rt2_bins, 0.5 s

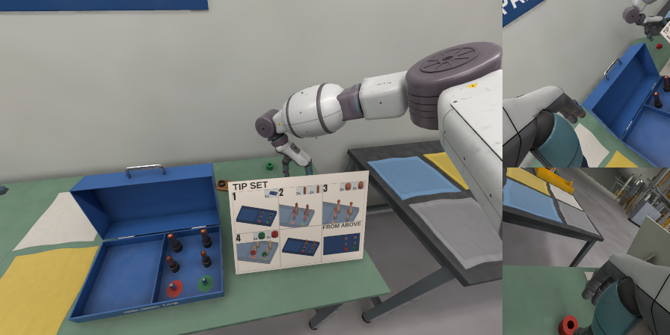R 713 -290 98, -5 -2 -100, -68 -73 5, 50, tips 21 23 153, 30 94 155, 6 93 154. L 487 496 357, 1 1 -100, -90 44 -1, 119, tips 22 14 152, 30 -130 154, 6 -130 154. Base. Head -10 42. Camera 197 -14 650, 73 -13 -67, -17 -98 0

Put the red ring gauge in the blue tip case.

0 127 128 97 128 128 128 147 128 128 128 128 128 128 128 128 128 128 128 128 128 128 128 0 128 128 128 128 128 128 128 128 128 128 128 128 128 128
